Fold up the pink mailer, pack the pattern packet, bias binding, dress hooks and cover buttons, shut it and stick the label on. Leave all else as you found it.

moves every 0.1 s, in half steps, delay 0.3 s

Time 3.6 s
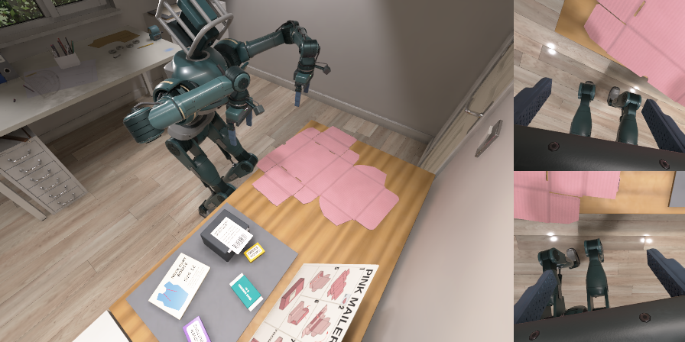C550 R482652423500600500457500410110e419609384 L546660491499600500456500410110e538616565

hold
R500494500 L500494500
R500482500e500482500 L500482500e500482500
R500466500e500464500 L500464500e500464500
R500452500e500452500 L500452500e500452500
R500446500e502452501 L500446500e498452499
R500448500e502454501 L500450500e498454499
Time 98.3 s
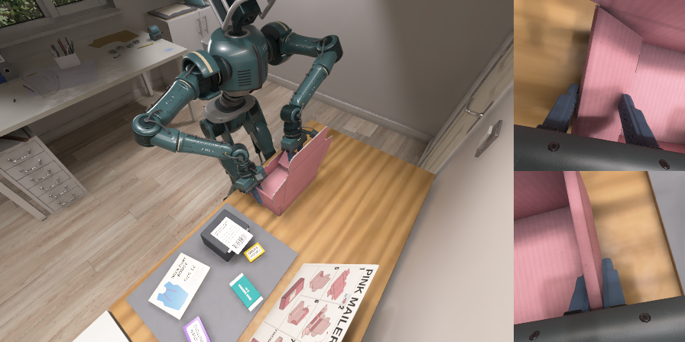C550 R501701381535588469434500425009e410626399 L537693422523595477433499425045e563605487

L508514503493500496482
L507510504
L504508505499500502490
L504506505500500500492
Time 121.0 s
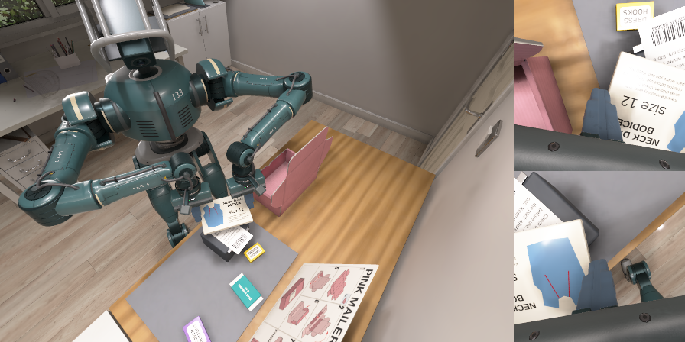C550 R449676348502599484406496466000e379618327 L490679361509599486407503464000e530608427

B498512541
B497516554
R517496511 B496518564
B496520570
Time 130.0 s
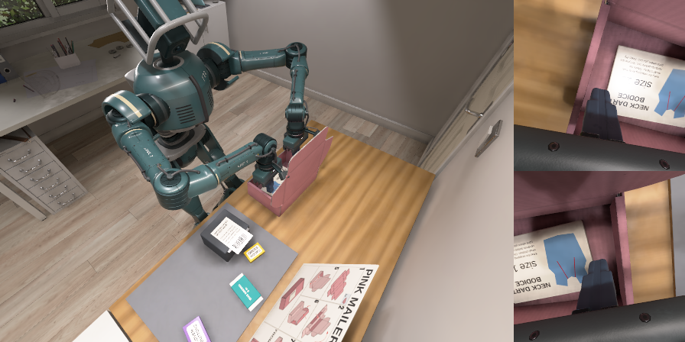C550 R509692384511599492439500420000e444628342 L536691422511599492438500422000e536616499

R500516500 L500520500
R500510500 L500512500
R500508500 L500510500
L500506500
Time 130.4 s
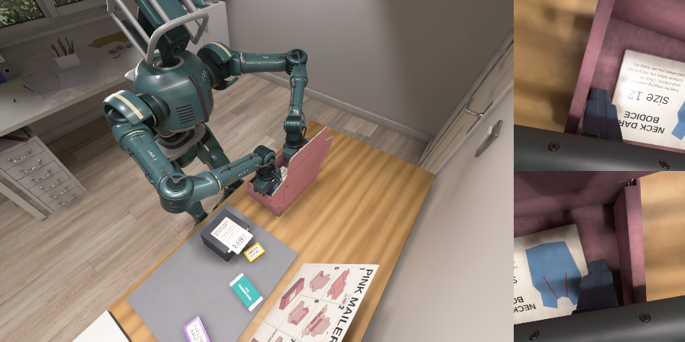C550 R509701384512599491439500420000e444632343 L536701422512599491438500422000e536621497

hold
R500500500
hold
R502500501 L499500497
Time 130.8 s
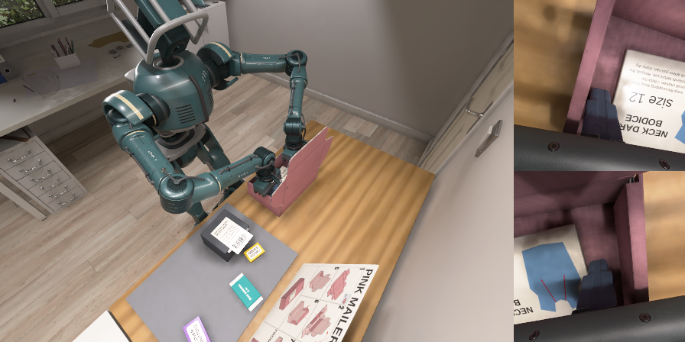C550 R509702384513599491439500420000e444633343 L536703422512599491438500422000e536622497

R504500505 L496500495
R505500508 L495500492
R505500508 L495500492
R505500508 L495500492
R506500509 L493500493
R500500500500500500500 L500500500500500500500
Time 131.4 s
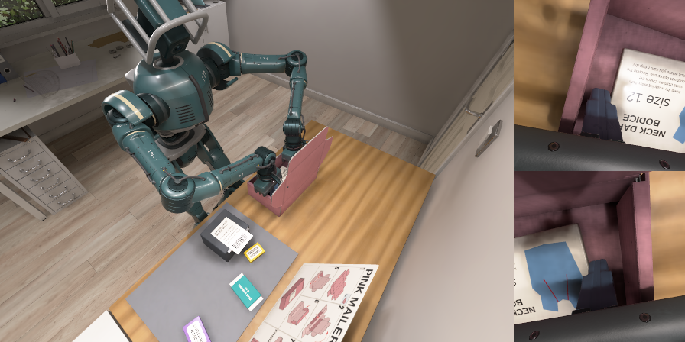C550 R509702385512599491439500420000e445633344 L536703421512599491438500422000e536622496

hold
hold
hold
hold
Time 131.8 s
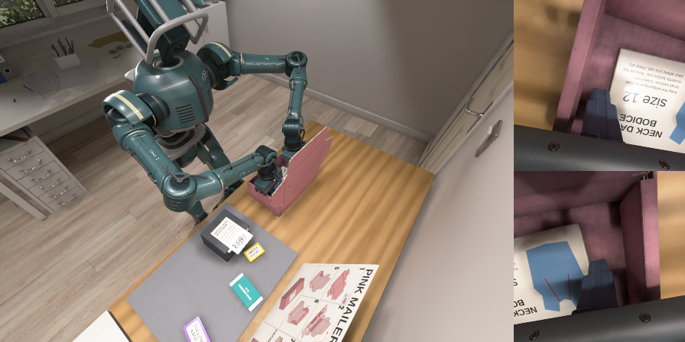C550 R510702385512599490439500421000e445633344 L536703421513599491438501421000e536622496

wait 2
R502500504 L497500498
R505500508 L494498494
R508500510 L492498490
R507500511501498498500 L491498487497502501500
R507484511 L493482489
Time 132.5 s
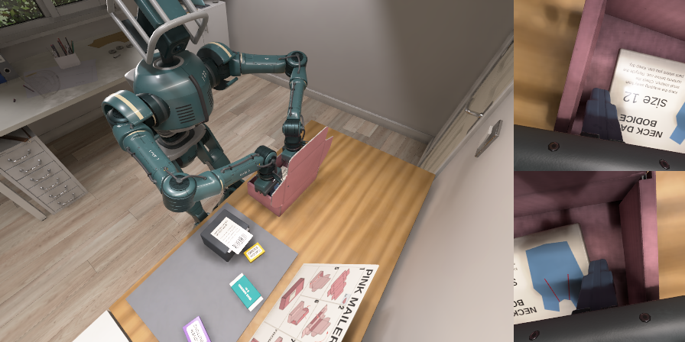C550 R510702385512599490439499421000e446633344 L536703421513599492438501421000e536622495

R507460511 L492458490
R505442510504502498500 L494442487496504502500
R501442510504506498500 L494444480496508502500
R499460509504510498500 L496460476496512502500
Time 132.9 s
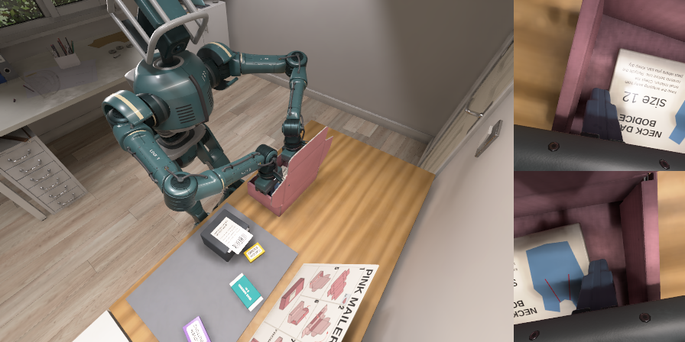C550 R510699386511599489439498421000e446632344 L536699420513599492438502421000e536620496

R500480507504510498500 L497482475496514502500
R504510509 L497510479496510502500
R505536510 L493536484496506502500
R507546511 L490546489
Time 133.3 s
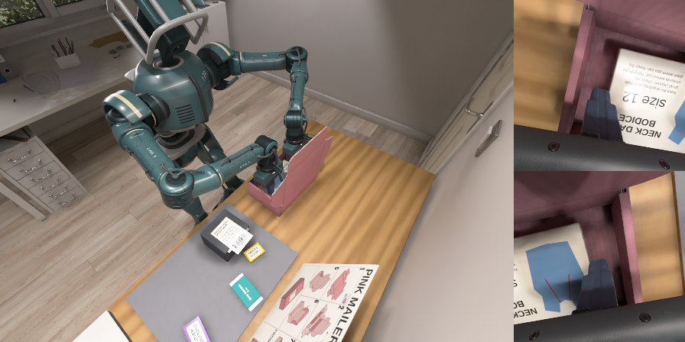C550 R509691385510599488434498425000e446628343 L537691418513599491434502425000e536617495

R507540511 L490544489
R507526511 L490528489
R507514511 L489516491
R509506513 L490508489
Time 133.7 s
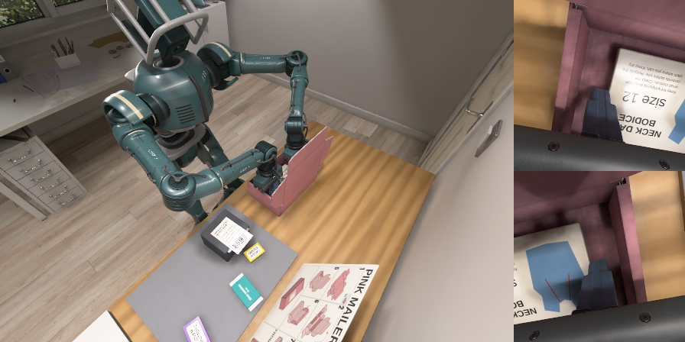C550 R509699385510599488433498426000e445633344 L537700417512599491432502426000e536621493

R508504514 L490508489
R506504513
hold
R507500511
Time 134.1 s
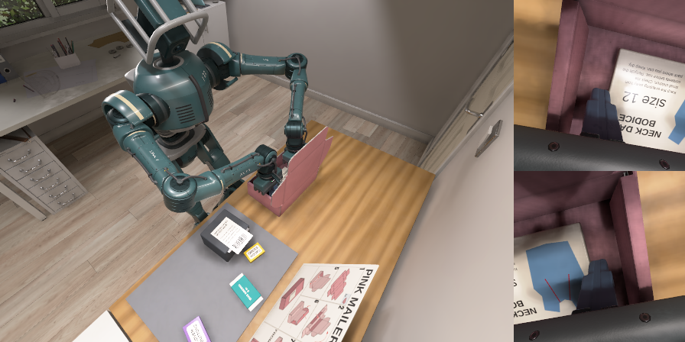C550 R509702385510599488433498426000e446634344 L537702417513599491432502426000e536623493

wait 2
R505500510502500497500 L489498491
R505498508 L493498493499502502500
R501498503 L497498498
R495498497 L502500504
R493498496501498498500 L505500508
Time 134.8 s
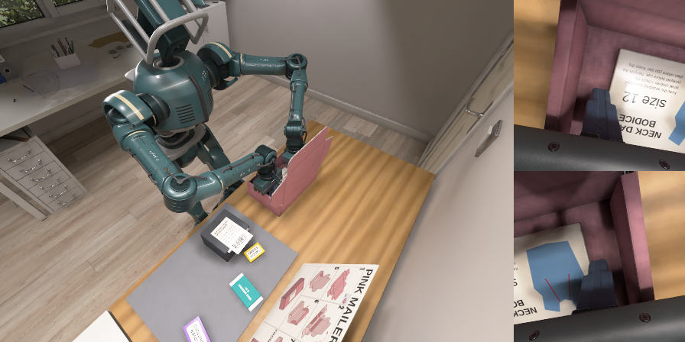C550 R509702385510599488433498426000e445634344 L537703417513599491432502426000e536623493

R496500495
hold
hold
R498470499 L502470501
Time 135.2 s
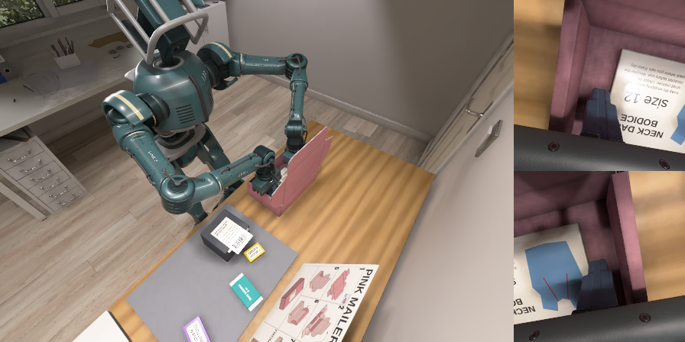C550 R508702384511599489433499425000e444634343 L538703418512599491432501427000e536623494

R497440498 L503440502
R498422499 L502418501
R498418499e499456494 L501412503e497452512
R500416500e499452494 L501412513
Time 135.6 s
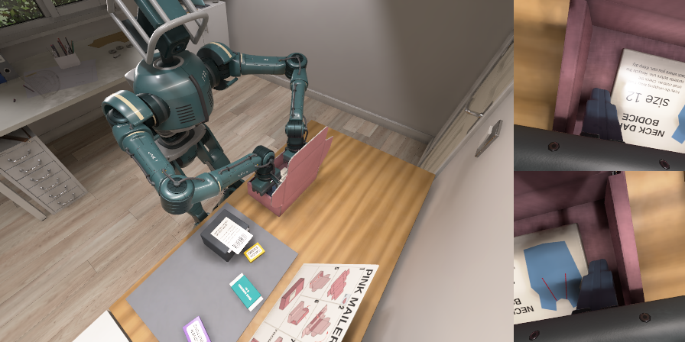C550 R508698384511599489433499425000e444632342 L538699418512599490432501427000e536621496

R496422495 L504418528
R471450467502502501500 L507436552
R442480435502502501510 L514458572
R427496414500504500508 L516472583
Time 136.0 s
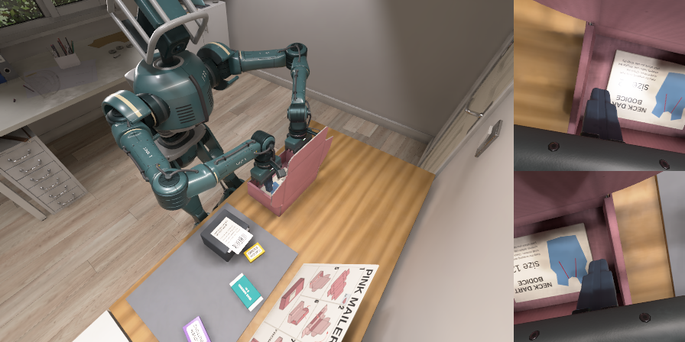C550 R507681384512599489433499425000e443623341 L538681420512599490432501427000e536612501

R428498415500504500527 L517480586
R433498411e402496457 L517484589
R438498407501502503539e404494465 L516486583
R451500401501502503500e414496474 L509492553
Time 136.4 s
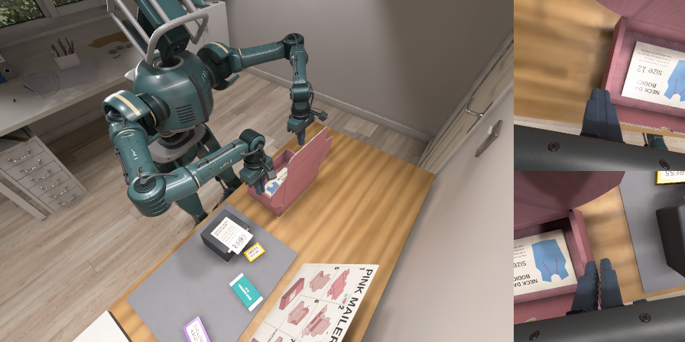C550 R495676370512599489432500427007e426622330 L541672435512599490432501427000e533611518

R465500395502504501540e425498484
R476502388 L502500501
R484502386 L501500498
R489502389499502502500
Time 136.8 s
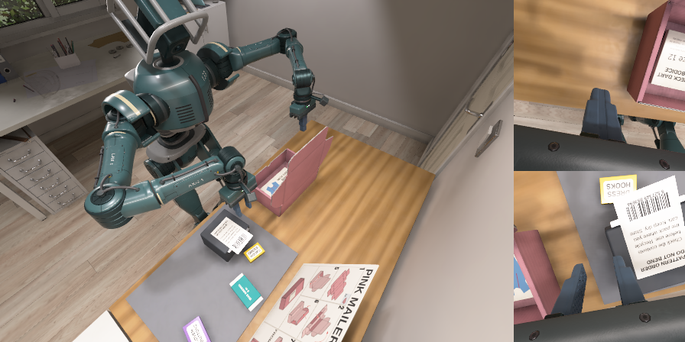C550 R484676351511599490431500428043e407622325 L544669449512599490432501427000e529612529

R490500388499504502500
R490500388500504500500
R491502395500504500500
R493502432
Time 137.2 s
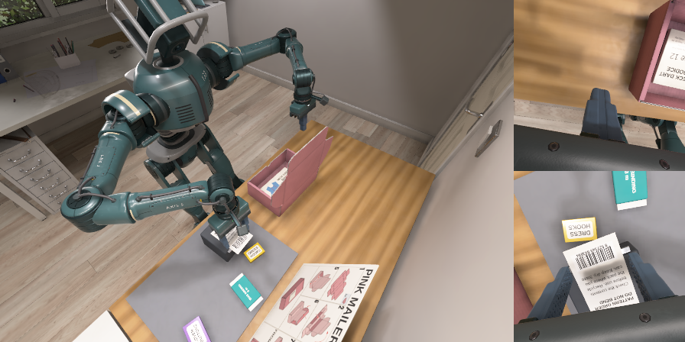C550 R480676327510599490430500429069e399622324 L544669449512599490432501427000e529612529

R499500476
hold
hold
hold
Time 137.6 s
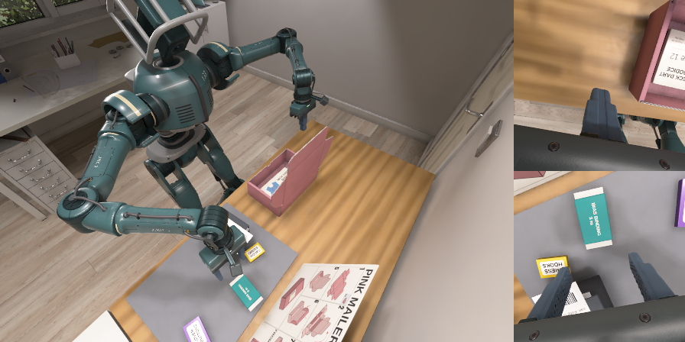C550 R478676309509599491428500430069e398623324 L544669449512599491432501427000e529612529

hold
R526518478e529500502
R548536457500502500500e558508506
R551558457500504500500e558518508
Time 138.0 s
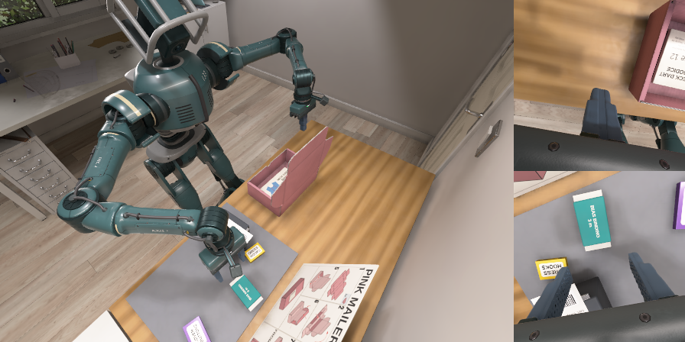C550 R478676309510599490428500431069e398623324 L544669449512599491432501427000e529612529

R537574467e549528509
R519582481498502499500e531532508
R507586493498504499500
R501564498
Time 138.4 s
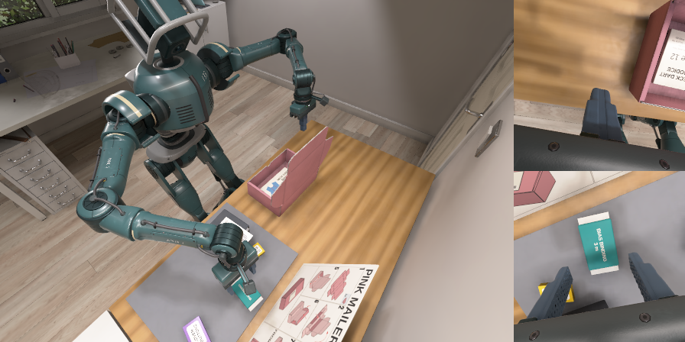C550 R487687302509599490427500432069e409626326 L544670449512599491432501427000e529612529

R500534500
R500516500
R499514502
R500510500
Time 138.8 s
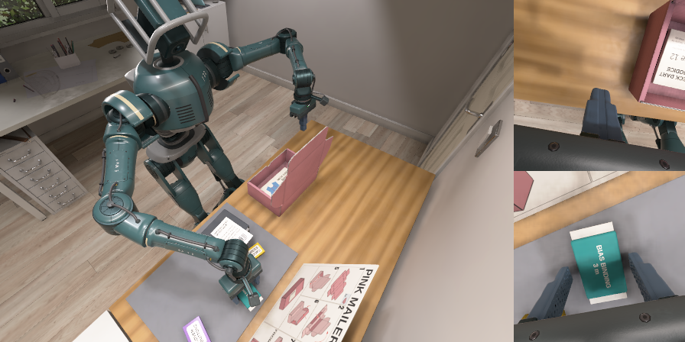C550 R488700301509599490426500433069e412631327 L544669449512599491432501427000e529612529

hold
R500502500
R500502500500500500473
hold
